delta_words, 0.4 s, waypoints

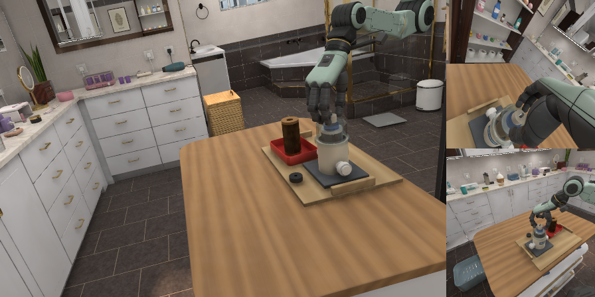R 240 302 815, 0 100 0, -78 0 -62, 45, tips 20 23 149, 31 87 150, 8 87 150, -13 48 79. Camera 1271, -7 39 92, 98 18 0

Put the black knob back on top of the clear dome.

R up 11 close 2t500503500i500500500m500500500r500500500
